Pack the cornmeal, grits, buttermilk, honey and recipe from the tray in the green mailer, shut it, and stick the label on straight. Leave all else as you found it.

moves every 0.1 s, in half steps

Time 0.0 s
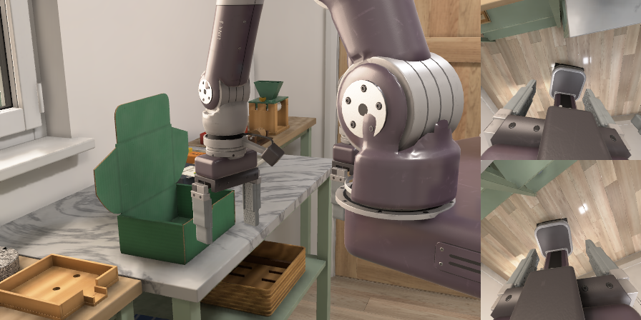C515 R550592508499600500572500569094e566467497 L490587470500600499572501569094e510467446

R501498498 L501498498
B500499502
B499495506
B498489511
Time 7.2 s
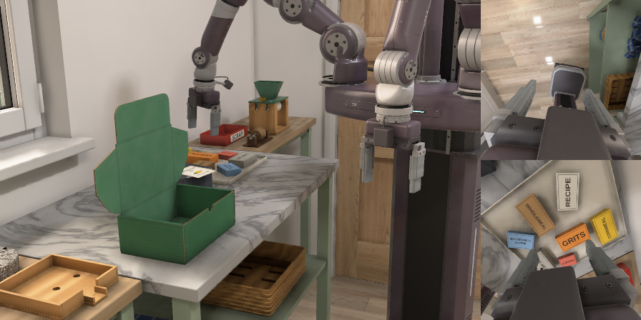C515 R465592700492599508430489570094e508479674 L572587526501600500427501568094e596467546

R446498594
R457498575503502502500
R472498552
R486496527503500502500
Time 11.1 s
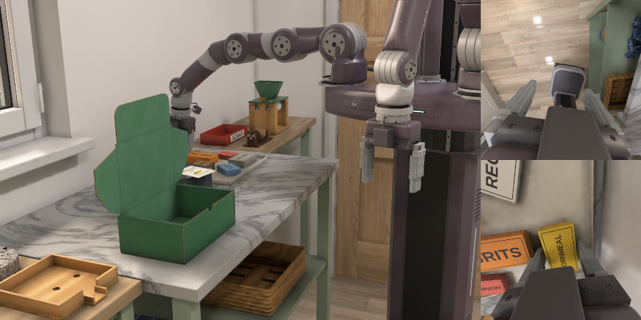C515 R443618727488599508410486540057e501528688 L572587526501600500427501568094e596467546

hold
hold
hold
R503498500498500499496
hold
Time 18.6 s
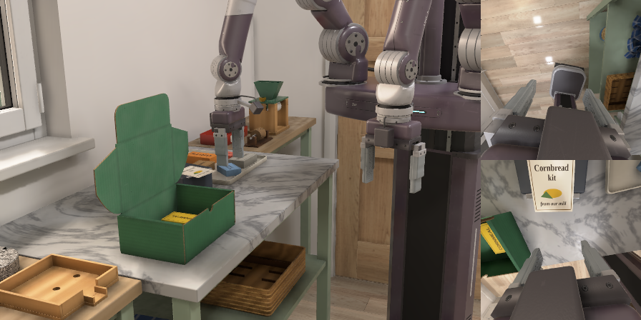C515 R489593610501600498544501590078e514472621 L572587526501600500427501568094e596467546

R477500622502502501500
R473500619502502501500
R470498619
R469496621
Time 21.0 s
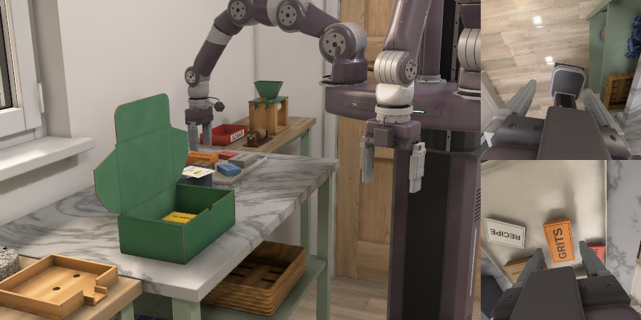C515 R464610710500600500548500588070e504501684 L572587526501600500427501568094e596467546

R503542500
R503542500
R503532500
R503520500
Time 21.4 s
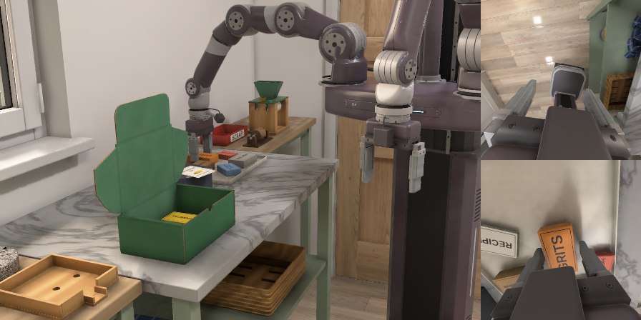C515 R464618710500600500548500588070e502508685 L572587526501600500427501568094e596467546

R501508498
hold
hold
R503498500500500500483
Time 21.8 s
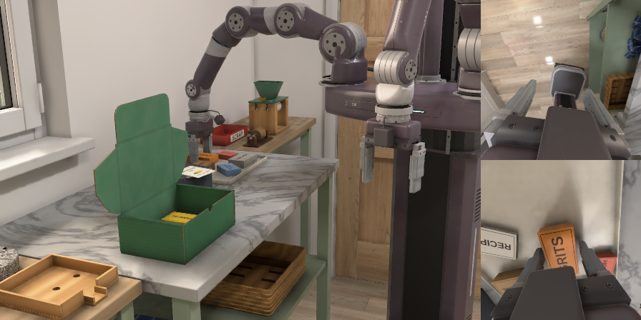C515 R464619710500600500548500588070e502509685 L572587526501600500427501568094e596467546

hold
hold
R502498501
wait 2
R503472500
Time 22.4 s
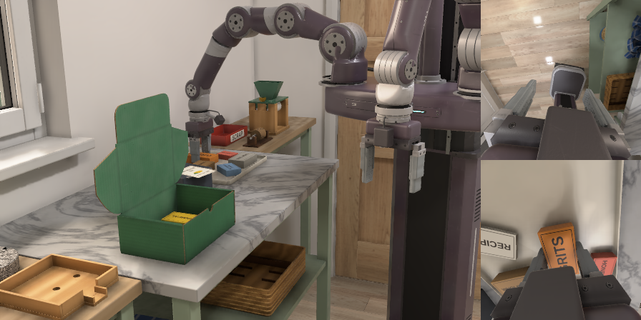C515 R464619710500600500548500588055e502509685 L572587526501600500427501568094e596467546

R503444500
R504422498
R504416491
R512426464
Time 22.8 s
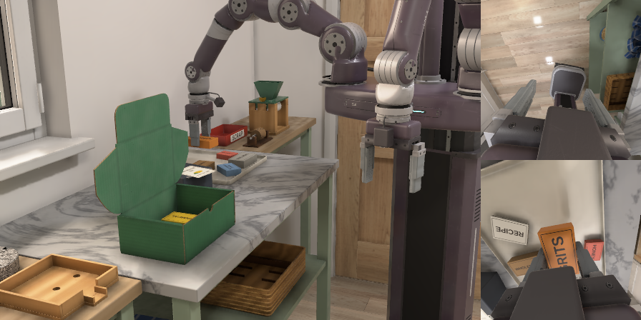C515 R464603708499600500548500587055e505497683 L572587526501600500427501568094e596467546

R520444433
R527468406497498500500
R530484391
R532492385499498502500e497458443 Le502500501
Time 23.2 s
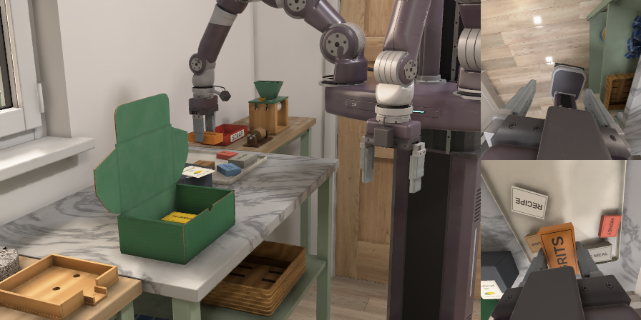C515 R469597688498600500548501588055e507484672 L572587526501600500427501568094e596467546

R533494383498498503500
R535496384
R534496386497500500500
R532494385497498500500
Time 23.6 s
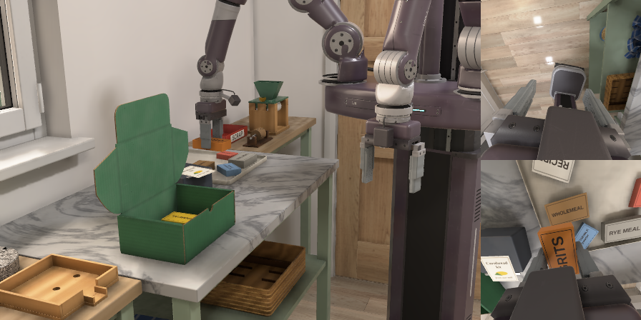C515 R475597662497600499547502588055e507477658 L572587526501600500427501568094e596467546

R535494384496498502500
R535494384
R535494384
R533494383496498502500
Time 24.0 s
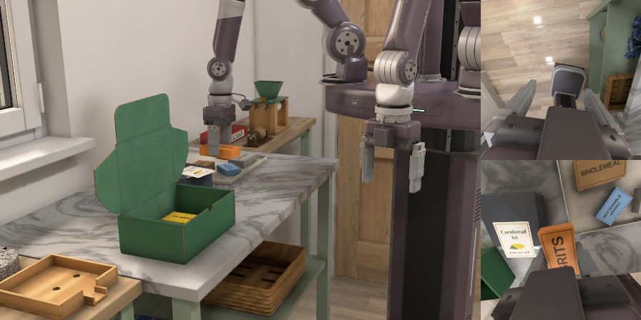C515 R482596637496600498546504589055e508473642 L572587526501600500427501568094e596467546

R532494385
R529494385
R529494382496498502500
R523494381
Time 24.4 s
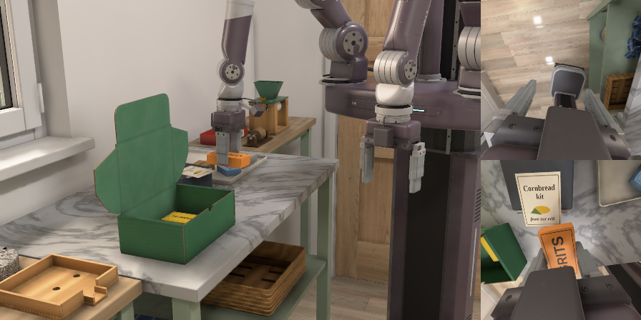C515 R488595612494600496545506589055e512472625 L572587526501600500427501568094e596467547

R513490381
R497488382496498502500
R479488383
R464492387496498502500
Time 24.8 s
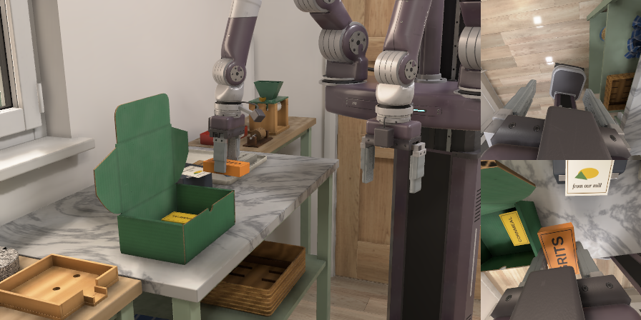C515 R486593587493600495544508589055e516474610 L572587526501600500427501568094e596467547

R453494389
R442496393496498502500
R433496399
R426498404496500502500
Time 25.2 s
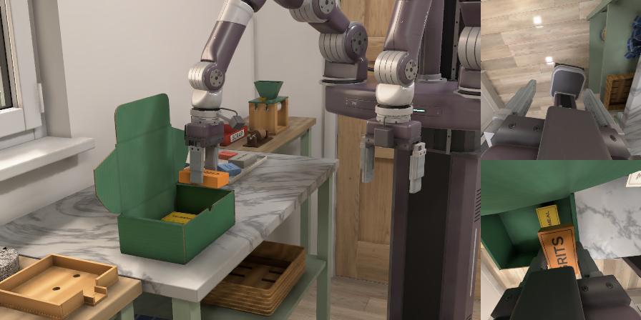C515 R472593565492600494543509590055e514483600 L572587526501600500427501568094e596467547

R423498409496500505500
R425498416
R434498427
R453502449
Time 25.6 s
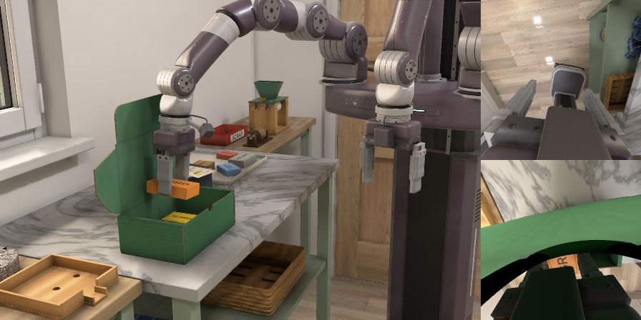C515 R457593548491599493543510590055e509500593 L572587526501600500427501568094e596467547

R474504471
R489502487
hold
hold
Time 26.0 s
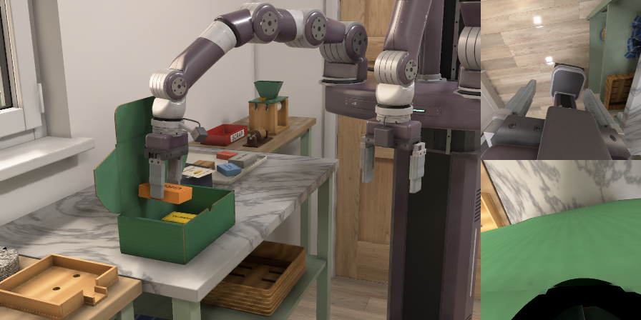C515 R455594546491599493543511590055e508507591 L572587526501600500427501568094e596467547

hold
hold
hold
R500496503
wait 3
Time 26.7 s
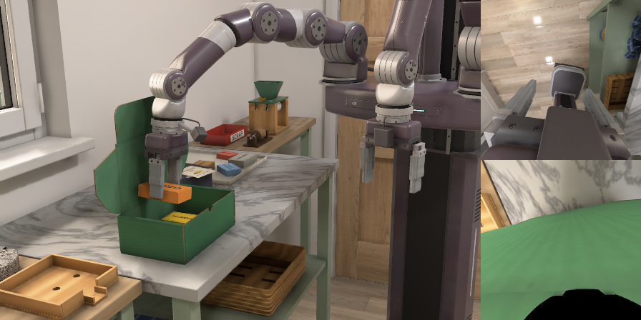C515 R455594546490599492543511590055e508507591 L572587526501600500427501568094e596467547

R503522502500498500500
R503548502
R504568505501500498500
R502574504
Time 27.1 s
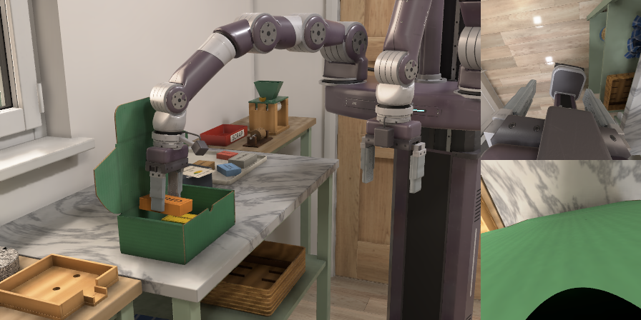C515 R455603546491599493542510590055e507515591 L572587526501600500427501568094e596467547

R503572502
R505562504500500500500
R503544502
R502526501500500500515
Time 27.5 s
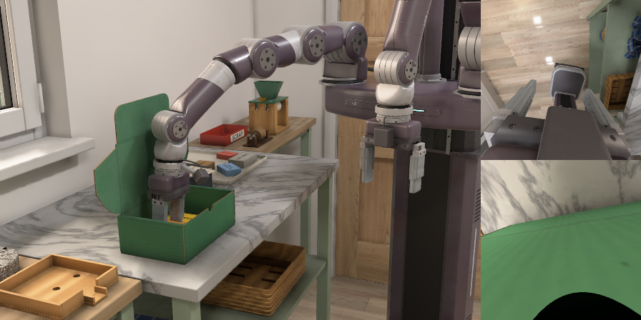C515 R455617546492599493542509590055e507528591 L572587526501600500427501568094e596467547

R502510501
R503502502
hold
hold
hold
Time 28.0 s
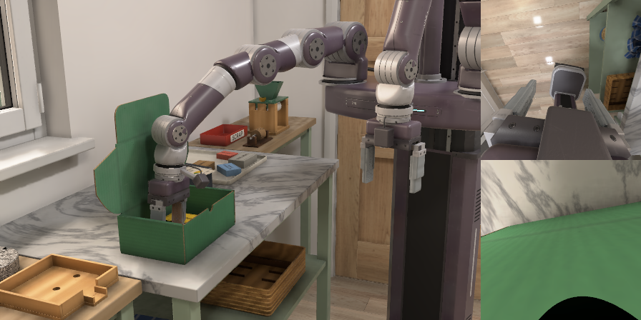C515 R455619546492599493542509590070e507531591 L572587526501600500427501568094e596467547

R503470502
R502438501
R502406501
R510394507499500502503
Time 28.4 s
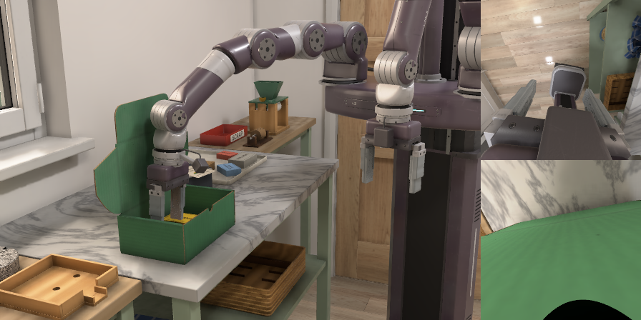C515 R455607546492599493542510590070e507519591 L572587526501600500427501568094e596467547

R531408532
R557436561501504498500
R574466582500508497500
R583488590501510496500
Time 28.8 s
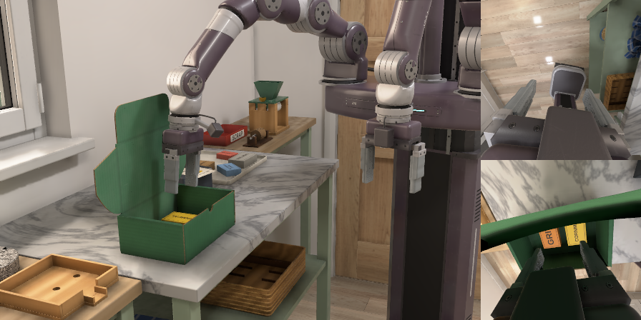C515 R465594557491599492545511589073e511492596 L572587526501600500427501568094e596467547

R582496597502514497500
R577498598502516497500
R570498604504518495500
R561498609504520495500
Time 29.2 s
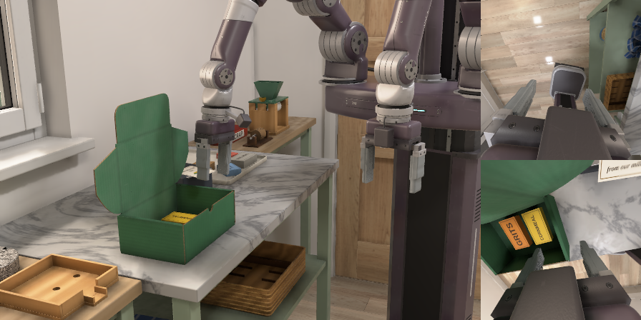C515 R481593578492599494555510583073e516478605 L572587526501600500427501568094e596467547

R553498613504520495500
R543500618504520495500
R525500618504520495500
R512498623502520497500
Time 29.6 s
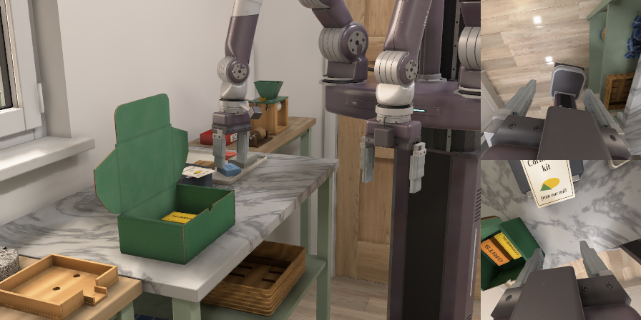C515 R490593602494600496567507574073e517472617 L572587526501600500427501568094e596467546

R502498623502520497500
R499500623502520497500
R496500624504520495500
R496500624502520497500
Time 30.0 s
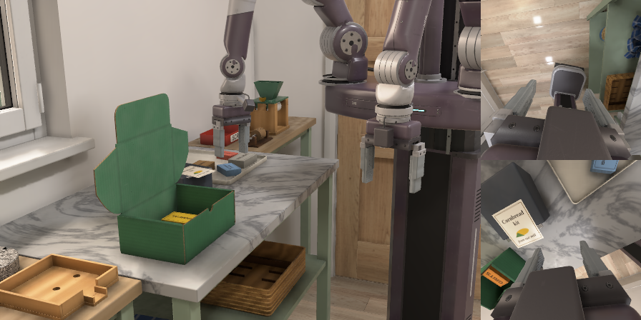C515 R489593628496600497577505564073e514470634 L572587526501600500427501568094e596467546

R496500624502520497500
R496500624502520497500
R496500624502518497500
R495500622504518498500
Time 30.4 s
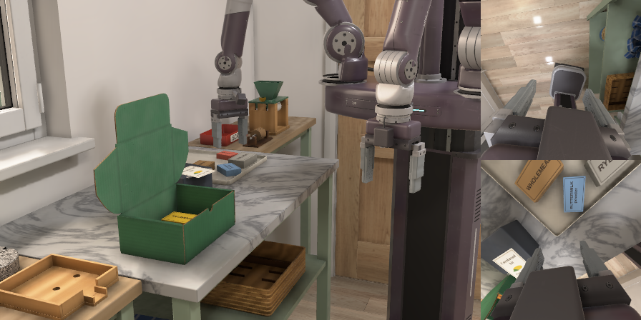C515 R488593655498600497585503552073e513471652 L572587526501600500427501568094e596467546

R494508617505520496500
R496522604504518495500
R499548569504512498500
R501566533
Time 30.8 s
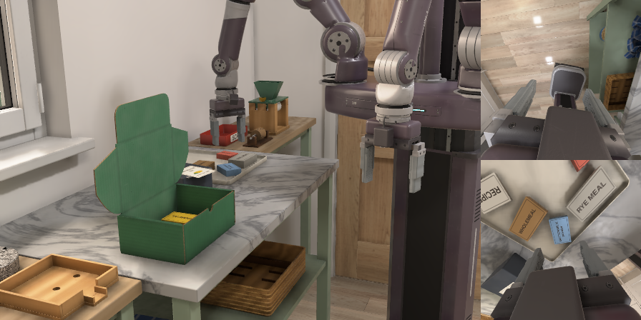C515 R487599675501600499591500541073e511477666 L572587526501600500427501568094e596467546

R502558511502500501500
R503540502
R503518500
hold
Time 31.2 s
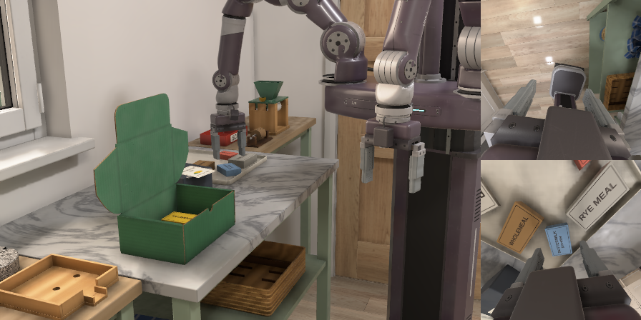C515 R487608677501600499591500541073e507485669 L572587526501600500427501568094e596467546

R502498501
hold
R502502501500500500491
R499514502
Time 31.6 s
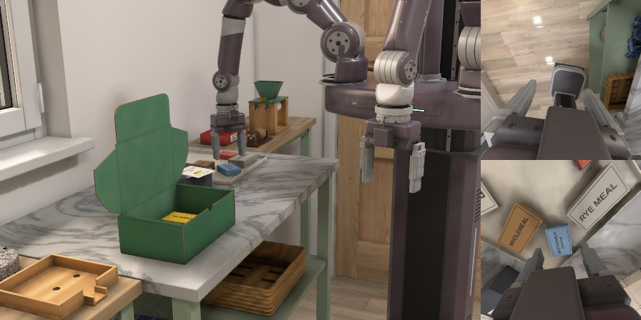C515 R487609677500600499591500541064e507485669 L572587526501600500427501568094e596467546

R499530502502502501500
R499538502
R502540501
R503532500
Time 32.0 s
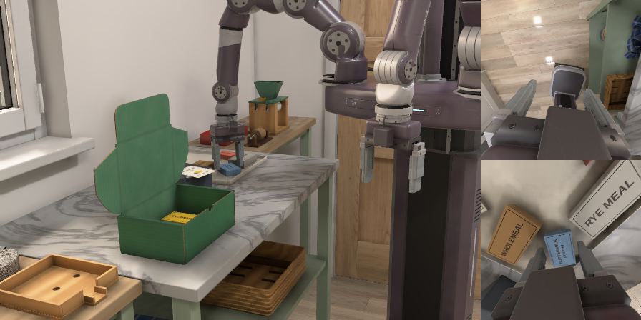C515 R486618677500600500591500541064e504492670 L572587526501600500427501568094e596467546

R503520500
R503508500
hold
hold
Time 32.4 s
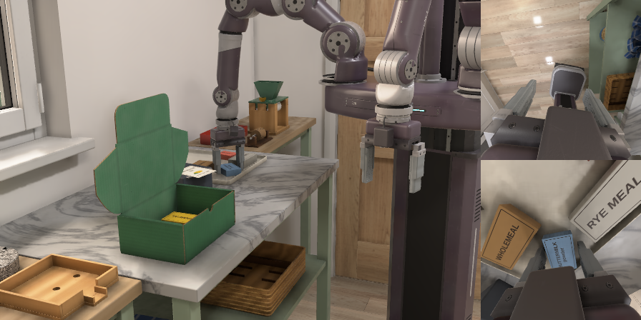C515 R486620677500600500591500541064e503495670 L572587526501600500427501568094e596467546

R502498501500500500483
hold
hold
hold
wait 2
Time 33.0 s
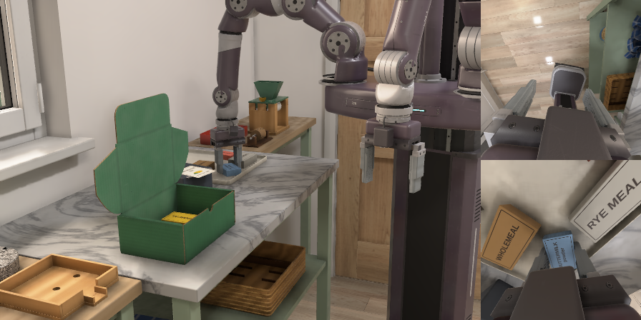C515 R486620677500600500591500541049e503495670 L572587526501600500427501568094e596467546

R503472500
R502446497
R503430485500498500500
R508428466500496500500
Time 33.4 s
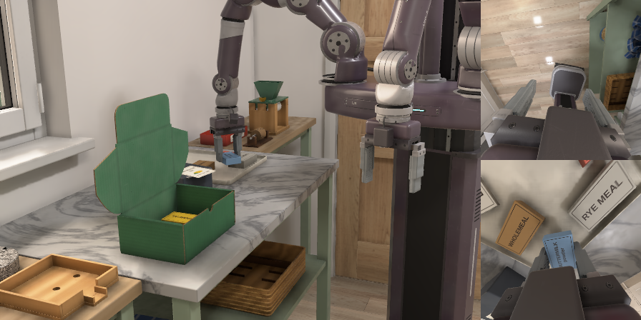C515 R486609675500600500591500541049e506486668 L572587526501600500427501568094e596467546

R512448432500490500500
R515470402500484500500
R517484389498482499500
R518488384498482499500
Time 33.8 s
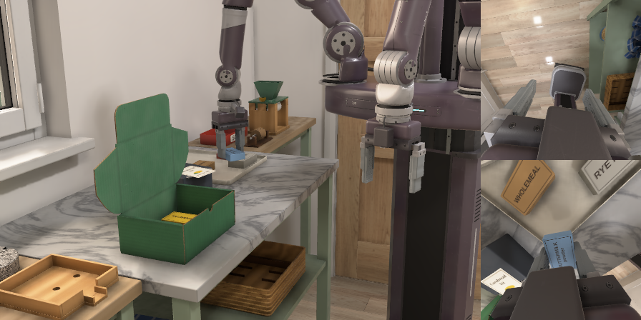C515 R489602654500600500586500551049e507478653 L572587526501600500427501568094e596467546

R518490384498482499500
R519490383500480500500
R519490385500480500500
R518488384497482500500
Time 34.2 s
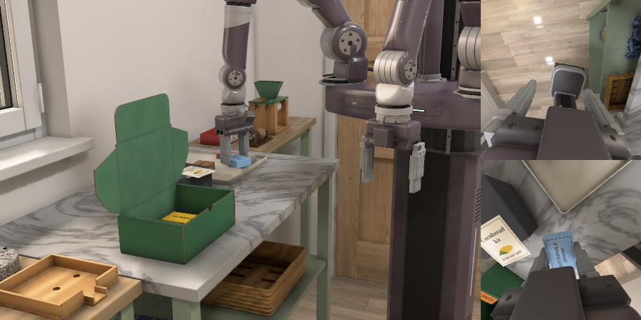C515 R492600629500600501578499563049e509476634 L572587526501600500427501568094e596467547

R516488380497482500500
R515486382498482499500
R509482383498482499500
R502478382497482500500
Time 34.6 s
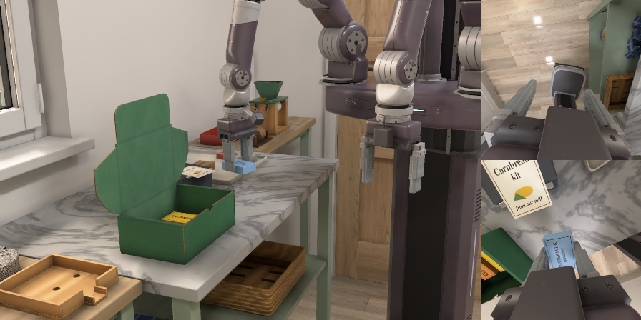C515 R494597604500600501569499573049e515475616 L572587526501600500427501568094e596467547

R488480385497480500500
R475482385498480499500
R464486387498482499500
R454492390497482500500
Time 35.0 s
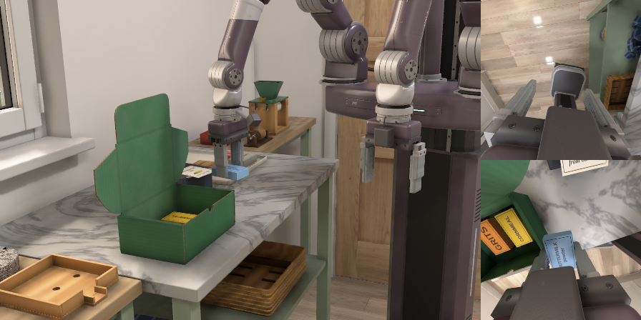C515 R488594579500600501558499581049e518478604 L572587526501600500427501568094e596467547

R443496399497480500500
R431498415497480500500
R417500447497482500500
R413500481497486500500
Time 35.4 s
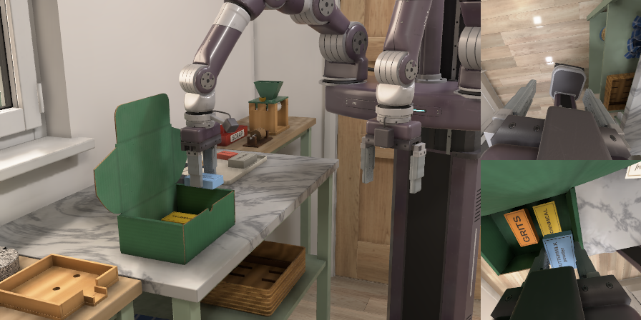C515 R472594564500600501546499589049e513489597 L572587526501600500427501568094e596467547

R432502498497490500500
R462504502499494502500
R486502502
R497498500
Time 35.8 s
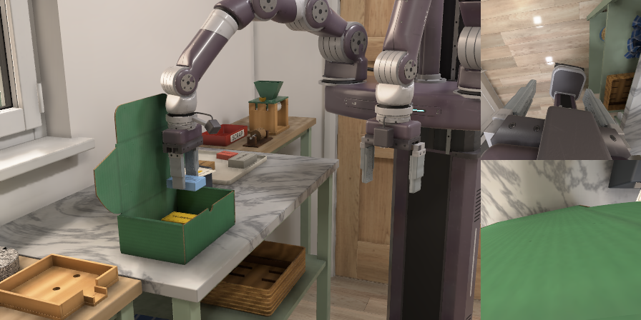C515 R464594565500600500543500590049e509495598 L572587526501600500427501568094e596467547

hold
hold
R502518501
R502538501
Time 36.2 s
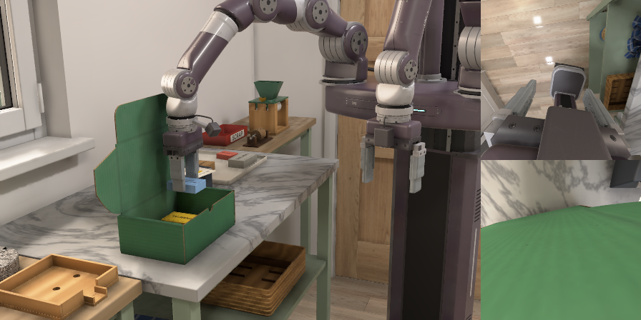C515 R464597565500600500543500590049e508496598 L572587526501600500427501568094e596467547

R500554500
R502562501
R502556501
R503544500
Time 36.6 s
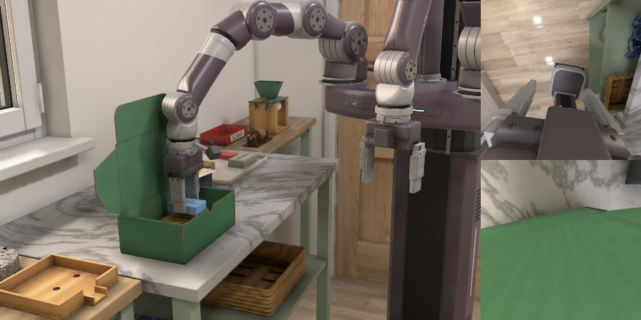C515 R464610564500600500543500590049e506505596 L572587526501600500427501568094e596467547

R503528500
R503518502499500502515
R502508501
hold
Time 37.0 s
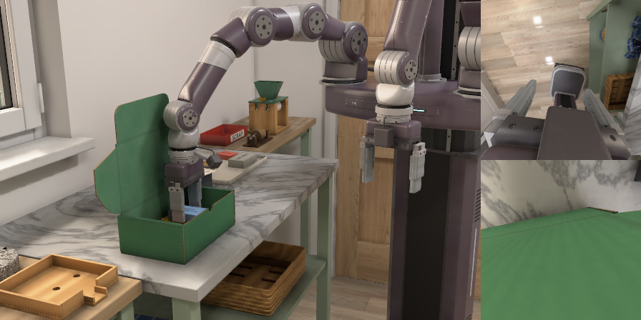C515 R464614564500600500543500590064e506509596 L572587526501600500427501568094e596467547

hold
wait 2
R502472501
R503442502500500500518
R509414509
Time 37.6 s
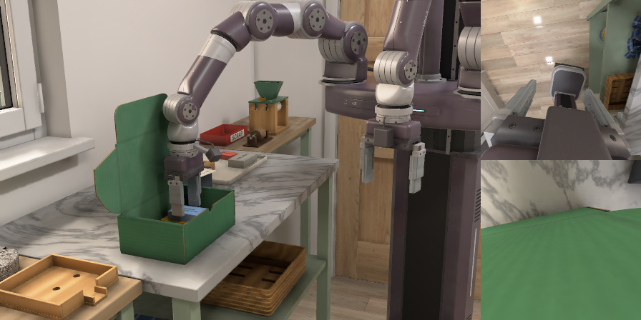C515 R464608565499600500543501590073e506504596 L572587526501600500427501568094e596467547

R520404520
R545430547501496498500
R567474574501492498500
R579496588501486498500
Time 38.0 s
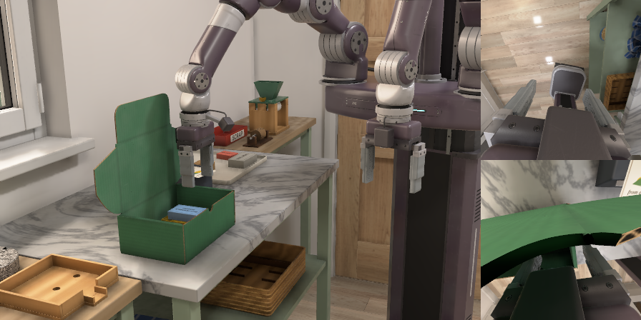C515 R473594574499600500540501591082e512486602 L572587526501600500427501568094e596467547

R580502591501480498500
R571504596501474498500
R559504602501470498500
R542504612501468498500
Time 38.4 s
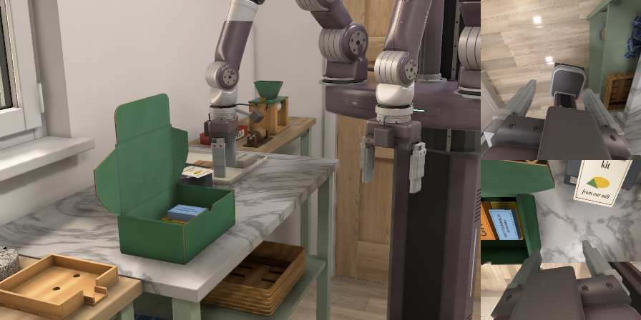C515 R487595594499600499523501597082e516477611 L572587526501600500427501568094e596467547

R524504617501468498500
R509506620501468498500
R500506619500470500500
R497504619500470500500
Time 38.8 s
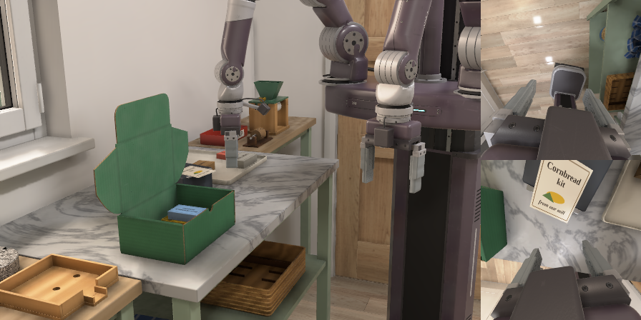C515 R490597619500600499500501600082e513474627 L572587526501600500427501568094e596467546

R495504618503468500500
R494506620503468500500
R494506620502470501500
R494504620502470501500
